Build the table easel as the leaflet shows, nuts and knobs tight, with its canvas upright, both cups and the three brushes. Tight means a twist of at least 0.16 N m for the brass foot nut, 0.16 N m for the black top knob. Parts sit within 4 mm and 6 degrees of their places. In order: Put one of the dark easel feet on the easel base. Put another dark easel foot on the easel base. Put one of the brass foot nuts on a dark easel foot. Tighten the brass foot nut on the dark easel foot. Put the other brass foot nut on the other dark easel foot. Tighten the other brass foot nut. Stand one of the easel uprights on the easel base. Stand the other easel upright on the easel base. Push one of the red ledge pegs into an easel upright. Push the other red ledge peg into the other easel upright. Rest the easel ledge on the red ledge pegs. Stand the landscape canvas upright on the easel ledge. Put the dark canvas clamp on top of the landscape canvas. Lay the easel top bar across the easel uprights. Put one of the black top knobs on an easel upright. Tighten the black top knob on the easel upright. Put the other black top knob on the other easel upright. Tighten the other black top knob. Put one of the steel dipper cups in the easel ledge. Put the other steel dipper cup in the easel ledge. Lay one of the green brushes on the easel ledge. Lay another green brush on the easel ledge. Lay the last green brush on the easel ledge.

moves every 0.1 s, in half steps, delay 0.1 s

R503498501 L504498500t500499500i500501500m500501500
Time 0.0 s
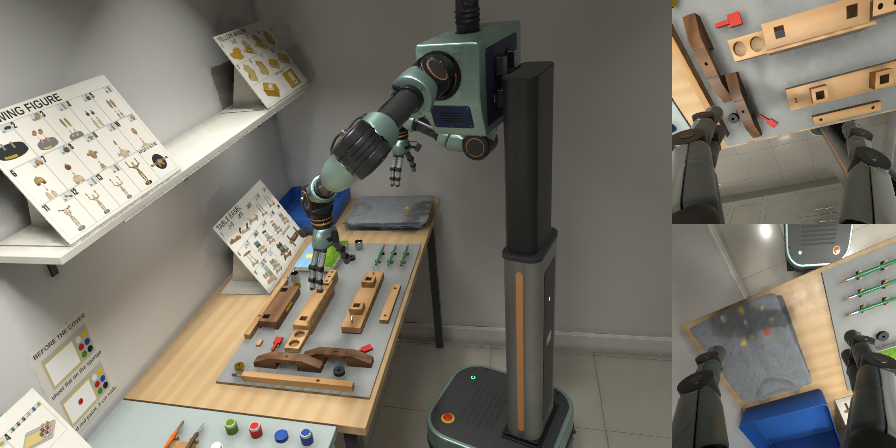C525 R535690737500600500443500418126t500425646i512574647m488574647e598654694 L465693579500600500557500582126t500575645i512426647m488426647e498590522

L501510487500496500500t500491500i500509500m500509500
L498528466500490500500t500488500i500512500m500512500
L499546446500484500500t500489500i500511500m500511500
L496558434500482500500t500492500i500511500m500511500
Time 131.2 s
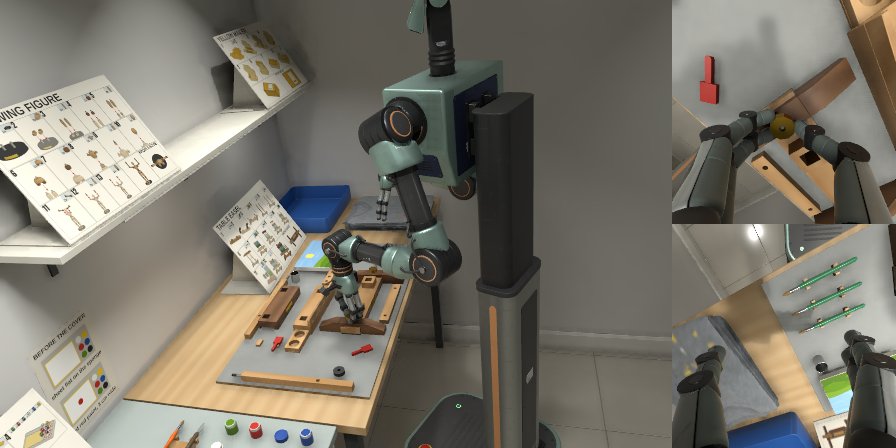C525 R519708706500600500436500423126t500425646i512574647m488574647e578672657 L473733583500600500445500584019t500519645i512482646m488483646e532666530

L502498499500546500500t500494498i500505498m500502499
L504498498500588500500t500496499i500504499m500501500
L504498498501608502500i500504499
L504498498501612502500
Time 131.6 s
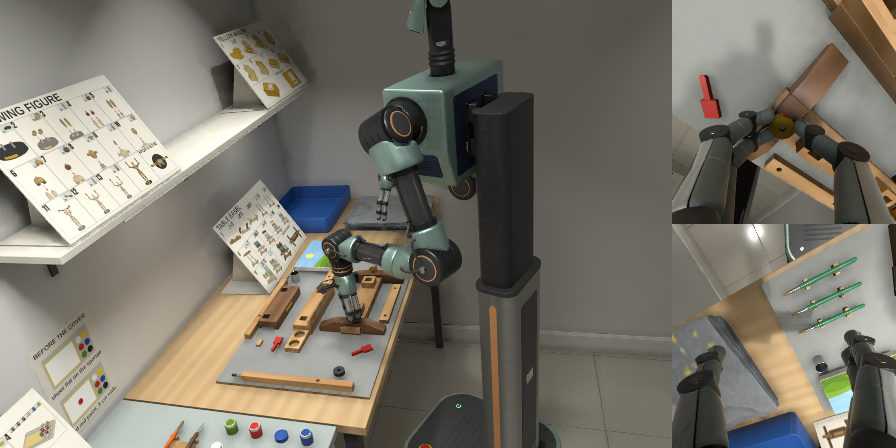C525 R519708706500600500436500423126t500425646i512574647m488574647e578672657 L473733583500600500484500599020t500519645i512482646m488483646e532666530

L504498498500614500500
L502500499500614500500t500495498m500502499
L502500499500614500500t500494498i500506498
L502498499500616500500
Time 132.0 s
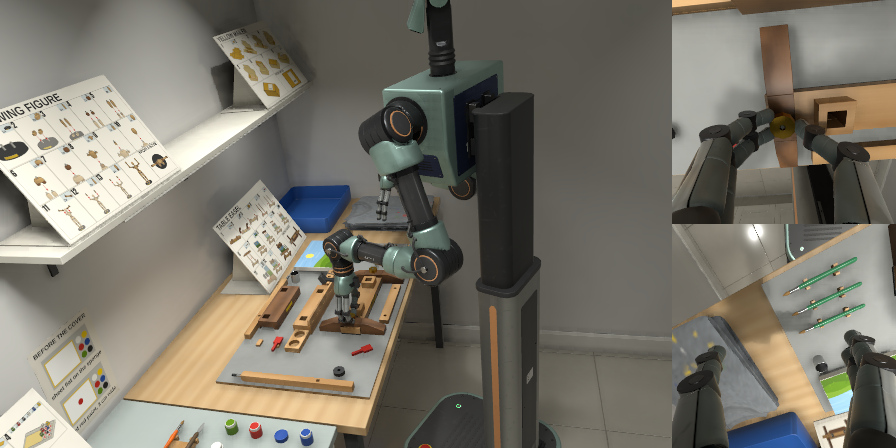C525 R519708706500600500436500423126t500425646i512574647m488574647e578672657 L474733583500600500553500585020t500519645i512481647m488483646e533666530

L503498497500616500500t500496499
L501498497500614500500
L501498497500612500500
L501498497500612500500
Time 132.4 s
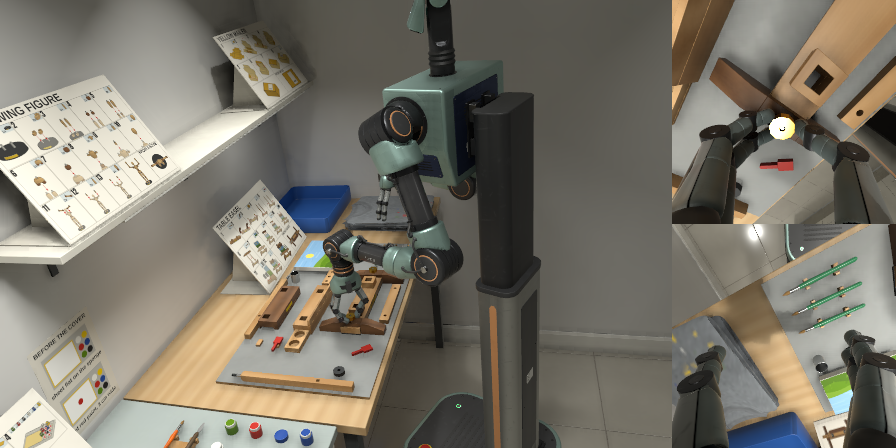C525 R519708706500600500436500423126t500425646i512574647m488574647e578672657 L474733582500600500599500517019t500518645i512482646m488483646e533666529

L501498497500614500500
L501498497500616500500
L501498497500616500500
L501498497500612500500
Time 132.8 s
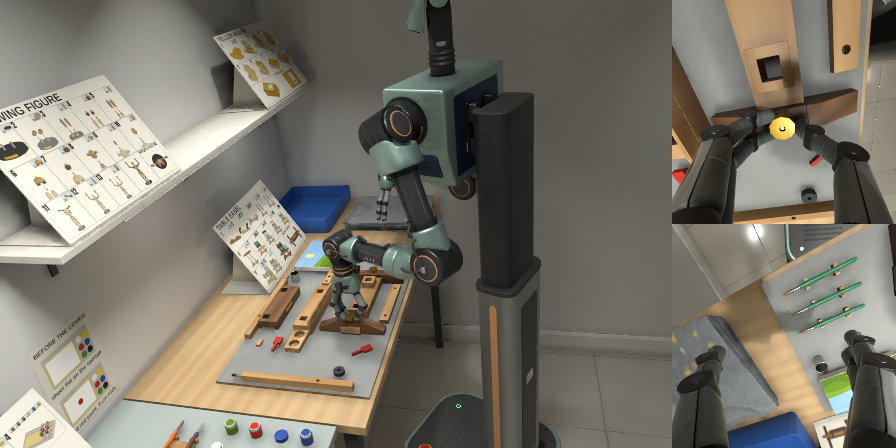C525 R519708706500600500436500423126t500425646i512574647m488574647e578672657 L474733582500600500579500439019t500519645i512482646m488483646e532666529

L501498497500612500500i500504499
L502498499500614500500
L500498500500612500500
L500498500500614500500
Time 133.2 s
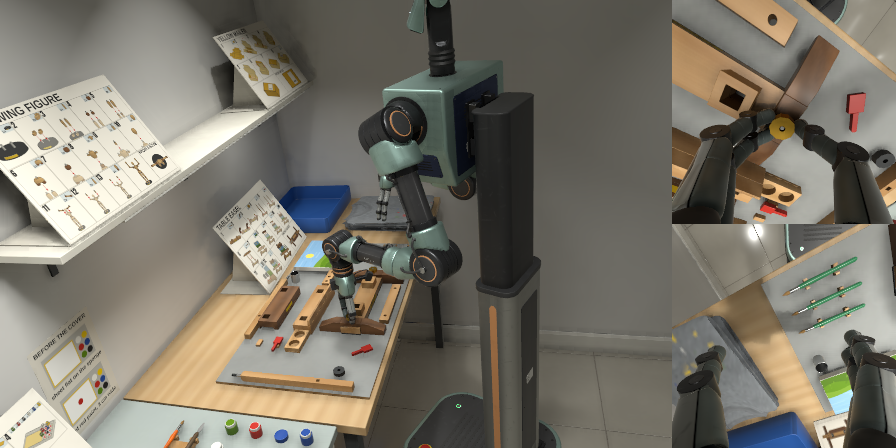C525 R519708706500600500436500423126t500425646i512574647m488574647e578672657 L473733582500600500500500400019t500519645i512482646m488483646e532666529

L500498500500616500500
L500498500500614500500
L500498500500614500500
L502498499501612502500i500503499
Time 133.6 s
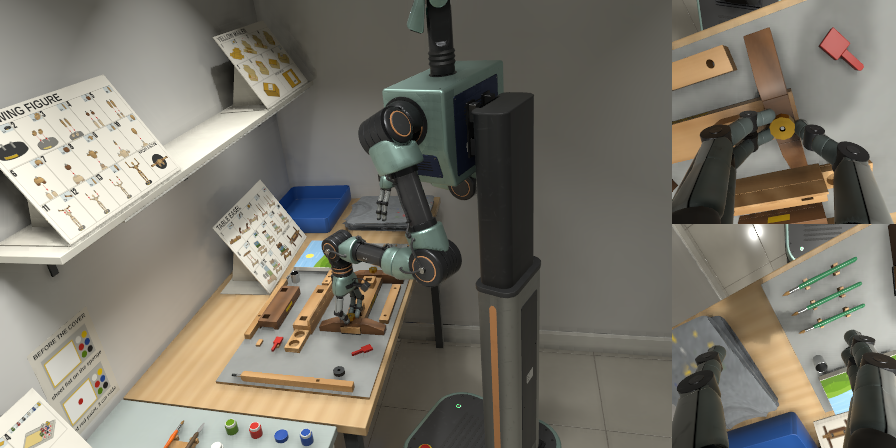C525 R519708706500600500436500423126t500425646i512574647m488574647e578672657 L473733582500600500433500426019t500519645i512482646m488483646e531666529

L503498501501614502500
L503498501500614500500
L503498501500612500500
L503498501500606500500t500497499i500502499
